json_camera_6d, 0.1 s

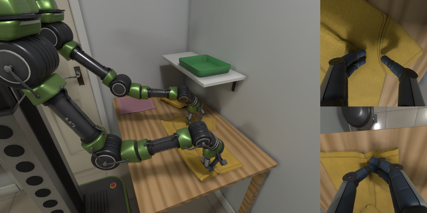R 227 270 754, 8 84 54, -93 26 -27, 0, tips 0 1 142, 12 -1 145, -12 -1 145. L 226 94 1068, 14 82 56, 93 -30 20, 34, tips 0 26 146, 12 -26 147, -12 -25 147. Base. Camera 1457, -3 -85 -52
{"right": {"position": [0.227, 0.270, 0.754], "rotation": [0.365, 0.481, -0.797, -0.928, 0.260, -0.268], "gripper": 0.000, "thumb": [0.000, 0.001, 0.142], "index": [0.012, -0.001, 0.145], "middle": [-0.012, -0.001, 0.145]}, "left": {"position": [0.226, 0.094, 1.068], "rotation": [-0.327, -0.490, 0.808, 0.934, -0.298, 0.197], "gripper": 0.034, "thumb": [0.000, 0.026, 0.146], "index": [0.012, -0.026, 0.147], "middle": [-0.012, -0.025, 0.147]}, "base": [0.000, 0.000, 0.000]}

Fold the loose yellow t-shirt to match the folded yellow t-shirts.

{"right": {"position": [0.226, 0.269, 0.752], "rotation": [0.365, 0.481, -0.797, -0.928, 0.259, -0.269], "gripper": 0.000, "thumb": [0.000, 0.031, 0.118], "index": [0.012, -0.027, 0.126], "middle": [-0.012, -0.027, 0.127]}, "left": {"position": [0.227, 0.094, 1.068], "rotation": [-0.327, -0.490, 0.808, 0.934, -0.298, 0.197], "gripper": 0.034, "thumb": [0.000, 0.026, 0.146], "index": [0.012, -0.026, 0.147], "middle": [-0.012, -0.025, 0.147]}, "base": [0.000, 0.000, 0.000]}
